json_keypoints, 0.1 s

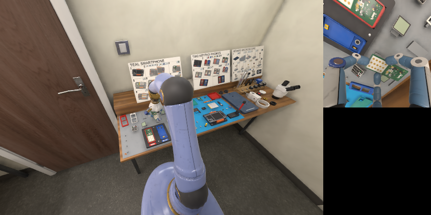R 523 -9 53, -3 -1 -100, 100 7 -3, 41, tips 0 -27 133, 25 14 133, -26 15 133. Base. Camera 18 124 648, 69 -23 -69, -32 -95 0
{"arm": {"points": [527.1, -8.3, 173.4, 493.0, -11.6, 54.4, 554.0, -7.2, 52.5], "thumb": [0.0, -27.2, 133.1], "index": [25.0, 14.1, 132.6], "middle": [-25.7, 15.2, 132.9]}, "base": [0.0, 0.0, 0.000]}

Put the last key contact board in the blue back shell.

{"arm": {"points": [481.1, -9.6, 173.0, 451.1, -11.6, 54.6, 497.2, -9.4, 51.8], "thumb": [0.0, -22.9, 131.1], "index": [19.9, 11.2, 130.6], "middle": [-20.3, 12.1, 130.8]}}
